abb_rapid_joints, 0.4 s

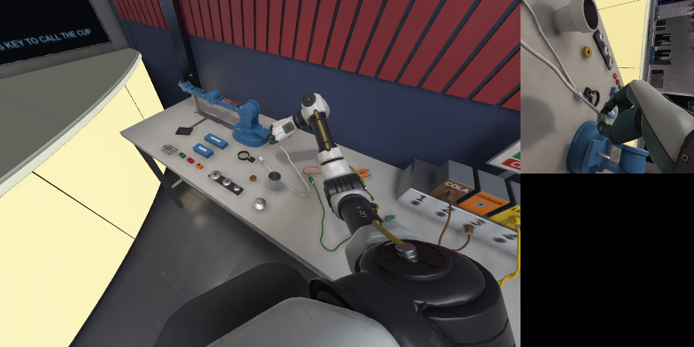R joints 42 33 75 75 -93 -115, 602 -350 110, 65 12 -75, -23 97 -5, 3, tips 16 32 124, 20 56 125, 7 44 63, -10 42 56, -22 41 51. Torso joints 353. Base. Head -25 48. Camera 79 -38 600, 58 -28 -76, -42 -91 1
MoveAbsJ [42.1,33.3,74.6,75.0,-93.0,-114.9], vmax, fine, tool0;
g_MoveTo 3.0;
Set_thumb [15.6,32.4,123.7];
Set_index [19.7,56.3,125.5];
Set_middle [6.7,44.5,63.0];
Set_ring [-10.2,41.8,56.2];
Set_little [-21.6,41.0,51.1];
Set_torso [352.7];
Set_base [0.0,0.0,0.0];
Set_head [-25.0,48.0];

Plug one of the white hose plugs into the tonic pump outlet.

MoveAbsJ [47.1,37.0,81.4,77.7,-99.5,-111.4], vmax, fine, tool0;
g_MoveTo 0.0;
Set_thumb [17.9,47.8,118.2];
Set_index [18.9,42.7,120.3];
Set_middle [6.7,44.6,63.0];
Set_ring [-10.1,43.7,55.3];
Set_little [-21.5,41.9,51.1];
Set_base [0.0,0.1,0.0];
